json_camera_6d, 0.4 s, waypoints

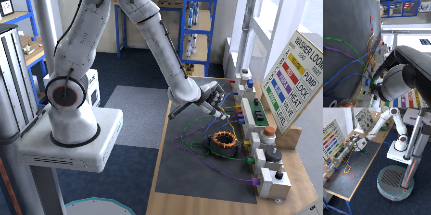R 254 24 1121, 75 56 35, 3 -56 83, 5, tips 21 46 176, 23 81 178, 10 64 89, -14 60 80, -31 59 72. Base. Camera 1555, 3 -85 -52
{"arm": {"position": [0.254, 0.024, 1.121], "rotation": [-0.660, 0.610, 0.438, 0.028, -0.563, 0.826], "gripper": 0.005, "thumb": [0.021, 0.046, 0.176], "index": [0.023, 0.081, 0.178], "middle": [0.010, 0.064, 0.089], "ring": [-0.014, 0.060, 0.080], "little": [-0.031, 0.059, 0.072]}, "base": [0.000, 0.000, 0.000]}

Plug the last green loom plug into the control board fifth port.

{"arm": {"position": [0.309, 0.040, 1.133], "rotation": [-0.644, 0.583, 0.495, 0.128, -0.556, 0.821], "gripper": 0.000, "thumb": [0.024, 0.072, 0.167], "index": [0.027, 0.056, 0.167], "middle": [0.010, 0.063, 0.090], "ring": [-0.014, 0.060, 0.080], "little": [-0.030, 0.059, 0.072]}, "base": [0.000, 0.000, 0.000]}
